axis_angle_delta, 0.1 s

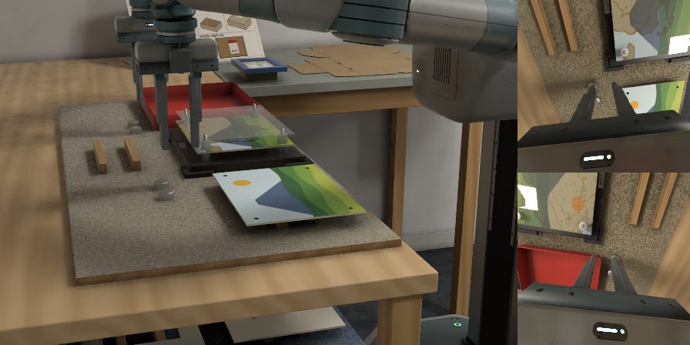R 686 -166 90, 0 0 -100, 100 1 0, 37. L 685 182 90, 1 0 -100, -100 0 -1, 40. Base. Camera 882 1459 452, -24 -92 -31, -97 26 -1

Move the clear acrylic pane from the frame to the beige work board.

right position: -7.0 1.6 0.6; rotation: 0.29 0.96 0.04 0.2; gripper: 4.0
left position: -6.9 -2.1 0.5; rotation: -0.15 0.99 0.08 0.4
base: 0.0 0.0 0.0
